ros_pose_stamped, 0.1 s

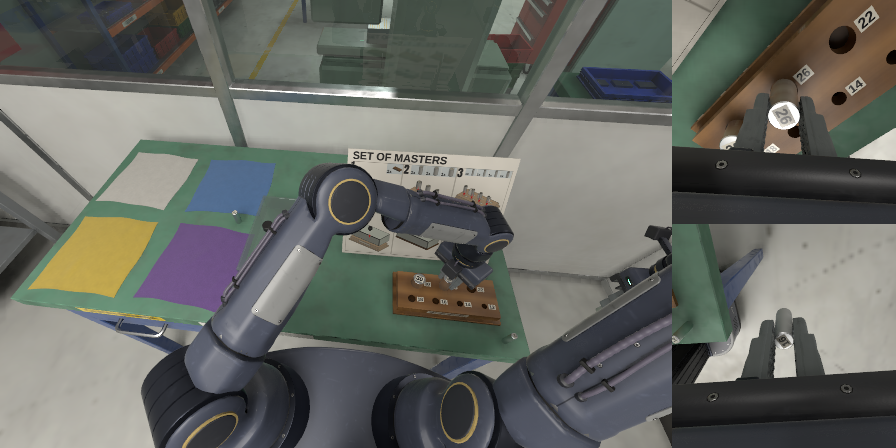R 302 -557 1001, 0 0 -100, 0 -100 0, 15. L 369 -251 923, 0 0 -100, -77 -63 0, 25. Base. Head 5 54. Camera 46 3 1578, 58 5 -81, 9 -100 0
right_pose: {position: {x: 0.3020, y: -0.5572, z: 1.0009}, orientation: {x: -1.000, y: 0.002, z: 0.000, w: 0.002}}
right_gripper: {position: 0.0147}
left_pose: {position: {x: 0.3691, y: -0.2513, z: 0.9229}, orientation: {x: -0.904, y: 0.427, z: -0.001, w: 0.001}}
left_gripper: {position: 0.0249}
base: {forward: 0.0000, left: 0.0000, turn_left: 0.000}
head: {pan: 0.086, tilt: 0.944}

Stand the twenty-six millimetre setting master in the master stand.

right_pose: {position: {x: 0.3019, y: -0.5574, z: 1.0010}, orientation: {x: -1.000, y: 0.002, z: 0.000, w: 0.002}}
right_gripper: {position: 0.0071}
left_pose: {position: {x: 0.3691, y: -0.2514, z: 0.9180}, orientation: {x: -0.904, y: 0.427, z: -0.001, w: 0.001}}
left_gripper: {position: 0.0139}
base: {forward: 0.0001, left: 0.0002, turn_left: 0.000}
head: {pan: 0.083, tilt: 0.943}
